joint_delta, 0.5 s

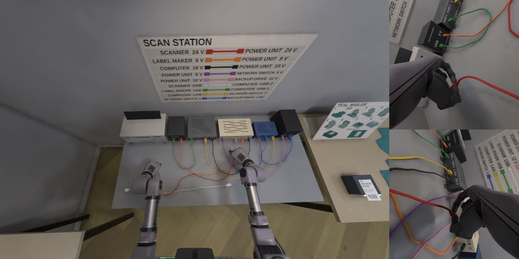R joints -15 7 98 33 -34 -70, 427 -277 74, 45 -23 -86, 66 74 14, 0, tips 13 37 108, 22 57 110, 5 45 62, -12 43 55, -28 40 51. L joints -24 -6 105 -4 -46 -35, 320 259 61, 4 32 -95, -89 44 11, 1, tips 18 -35 109, 22 -56 109, 5 -45 63, -12 -43 56, -28 -41 51. Torso joints 604. Base. Head 0 66. Camera 219 0 934, 41 0 -91, 0 -100 0

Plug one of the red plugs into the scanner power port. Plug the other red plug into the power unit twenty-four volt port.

R640566374801348129501t507522486i498478482m500499500r500500500l500500500 L578562473764482116499t504475484i498522482m500500500r500500500l500500500 B500500500
